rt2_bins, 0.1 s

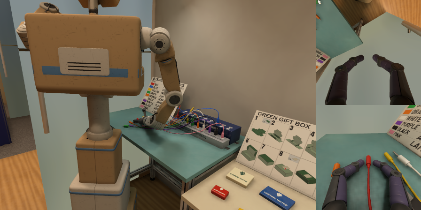R 416 -142 849, 83 47 -28, 49 -87 0, 20, tips 0 -18 145, 0 18 146. L 341 199 1130, 33 10 -94, -27 96 1, 20, tips 0 18 146, 0 -18 147. Base. Camera -833 -297 1352, 96 2 -29, 3 -100 3

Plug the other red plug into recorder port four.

0 128 128 127 128 128 128 250 128 128 128 128 128 128 128 128 128 128 128 128 213 128 128 128 128 128 128 128 128 128
